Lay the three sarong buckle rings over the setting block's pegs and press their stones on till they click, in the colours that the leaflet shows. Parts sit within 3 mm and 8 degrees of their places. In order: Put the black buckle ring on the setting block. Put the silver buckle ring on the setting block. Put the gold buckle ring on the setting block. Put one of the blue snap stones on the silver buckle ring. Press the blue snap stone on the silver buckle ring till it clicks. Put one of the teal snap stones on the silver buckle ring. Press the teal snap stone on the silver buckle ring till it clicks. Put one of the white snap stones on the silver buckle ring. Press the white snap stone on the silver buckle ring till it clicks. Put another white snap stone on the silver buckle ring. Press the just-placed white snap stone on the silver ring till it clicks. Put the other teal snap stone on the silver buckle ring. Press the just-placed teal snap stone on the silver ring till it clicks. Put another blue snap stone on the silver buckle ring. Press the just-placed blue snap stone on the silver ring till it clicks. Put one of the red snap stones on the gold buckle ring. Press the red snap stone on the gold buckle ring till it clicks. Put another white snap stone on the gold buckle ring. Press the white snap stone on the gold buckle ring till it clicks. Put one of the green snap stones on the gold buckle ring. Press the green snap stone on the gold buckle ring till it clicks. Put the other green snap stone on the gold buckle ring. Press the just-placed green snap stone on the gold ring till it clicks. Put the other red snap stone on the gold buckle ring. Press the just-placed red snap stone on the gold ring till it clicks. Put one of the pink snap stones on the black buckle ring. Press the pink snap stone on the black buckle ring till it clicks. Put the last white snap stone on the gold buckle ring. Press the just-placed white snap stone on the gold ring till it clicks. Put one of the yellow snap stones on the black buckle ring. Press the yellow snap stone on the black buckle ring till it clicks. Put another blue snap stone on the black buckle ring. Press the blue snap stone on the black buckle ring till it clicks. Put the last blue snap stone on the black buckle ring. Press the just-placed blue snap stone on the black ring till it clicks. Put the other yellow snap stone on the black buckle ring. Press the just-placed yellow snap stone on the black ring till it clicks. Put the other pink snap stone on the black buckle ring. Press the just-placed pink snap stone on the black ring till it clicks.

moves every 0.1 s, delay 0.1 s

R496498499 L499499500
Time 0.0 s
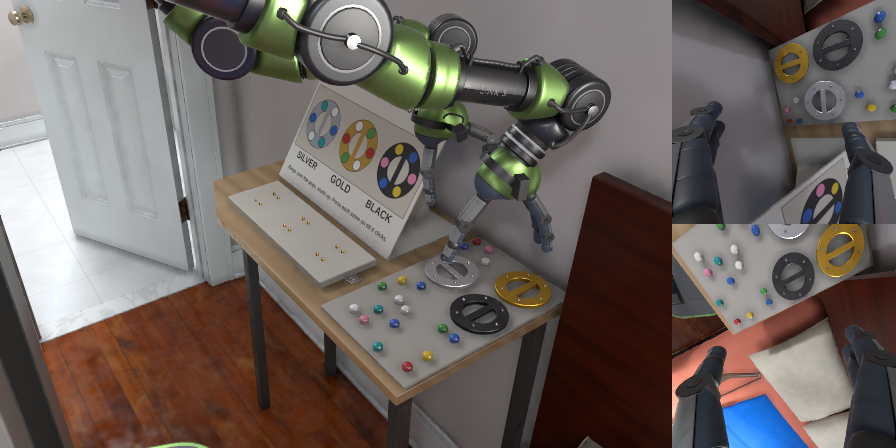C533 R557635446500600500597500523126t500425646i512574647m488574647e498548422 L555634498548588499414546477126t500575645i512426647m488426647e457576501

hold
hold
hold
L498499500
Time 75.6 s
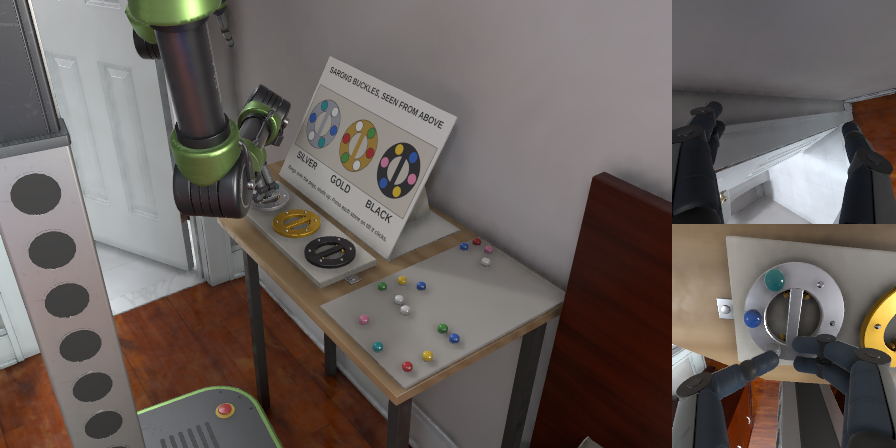C533 R453679557499600501570501428012t500487625i512516631m488516631e455616459 L424622704509566575516573434126t500575645i512426647m488426647e408602593

Rt500493507
Rt500491508
Rt500490509
Rt500489509
R501509496t500485510i500502500m500502500
R501505496t500483510i500503500m500503500
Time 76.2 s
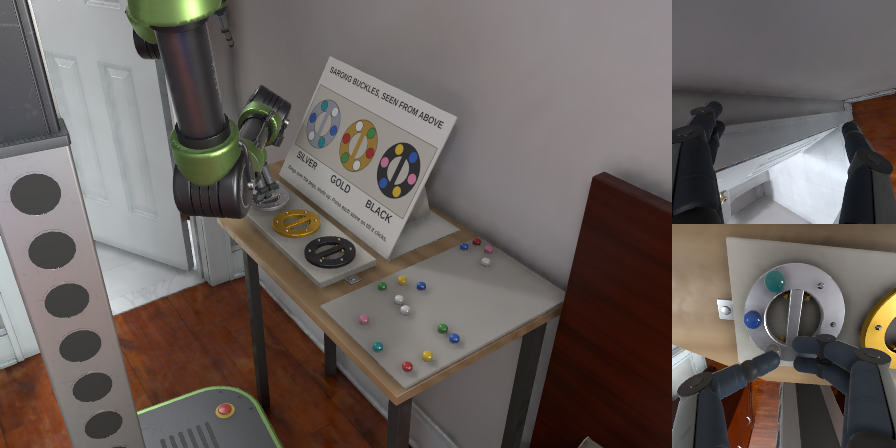C533 R453679557499600501570502428012t500487626i512517631m488517631e455616459 L424622704509566575516573434126t500575645i512426647m488426647e408602593

R501499496t500482510
R503493493499501499500t500481510
R506488489499504499500t500482508
R515487478499509499500
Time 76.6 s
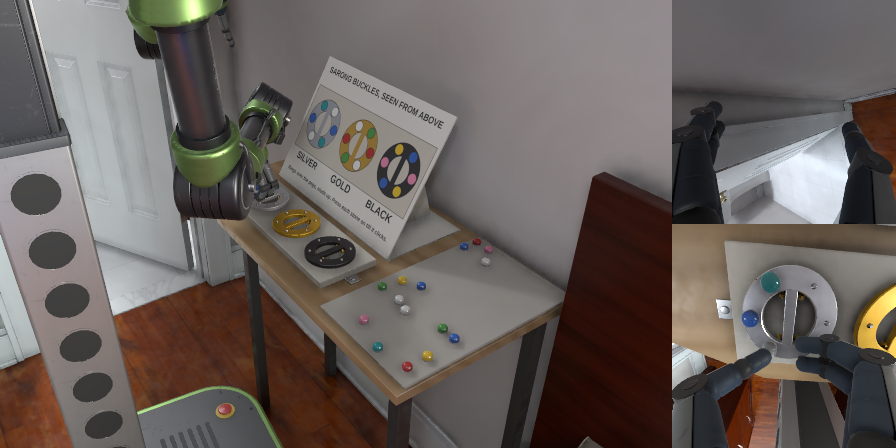C533 R455677555500600500568501427033t500469636i512519631m488519631e455616457 L424623704508566575516573433126t500575645i512426647m488426647e408602593

R526486468500514499500t500505497
R535490457500519500500t500511495
R540494450500521500500t500511495
R543497448500523500500t500506497
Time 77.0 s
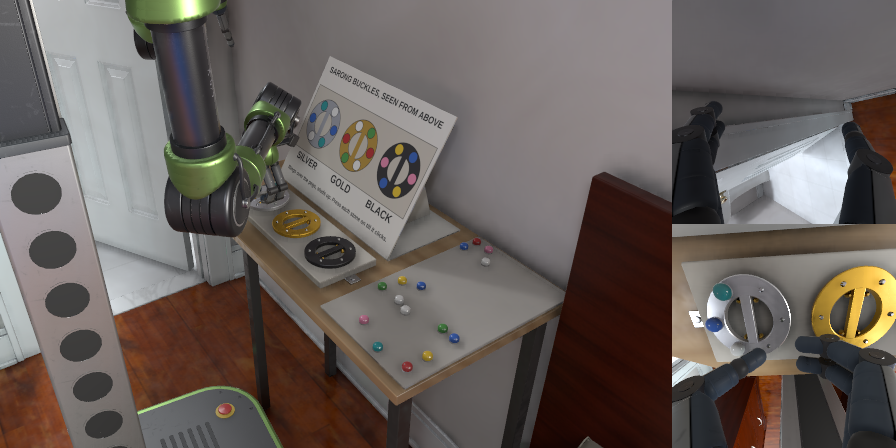C533 R464673544500600501554501416025t500477631i512519631m488519631e454617445 L424622704509566575516573434126t500575645i512426647m488426647e408602593

R543499447499523500500t500503498
R544500448499524499500
R544500447499524499500
R544500447500524499500
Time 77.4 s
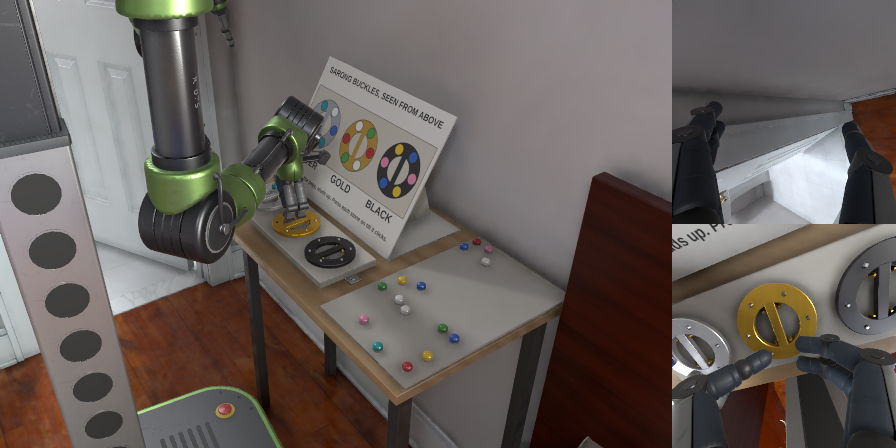C533 R479673527499600500530500405023t500480630i512519631m488519631e448616432 L424622704508566575516573434126t500575645i512426647m488426647e408602593

R544500446500523499500
R544500446500523499500
R544500447499523499500
R544500447499524499500
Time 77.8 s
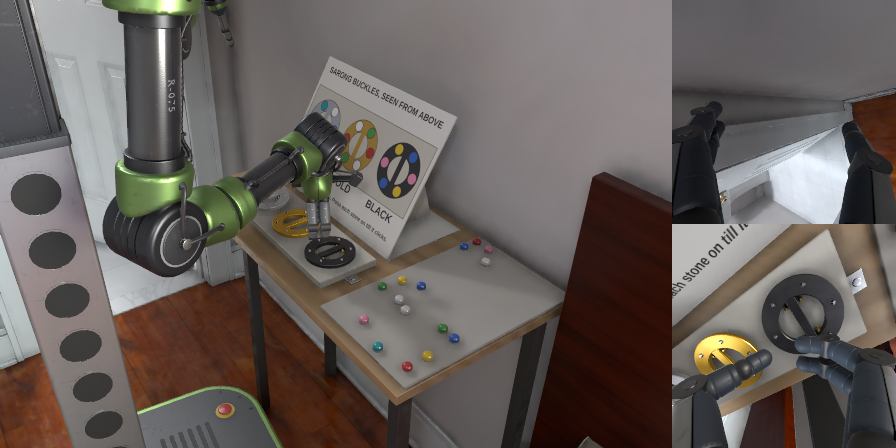C533 R495673508499600501501501400022t500480630i512519631m488519631e439615426 L424622704509566575516573434126t500575645i512426647m488426647e408602593

R544500447499524499500
R544500446499524499500
R544500447499524499500
R544500447499524499500
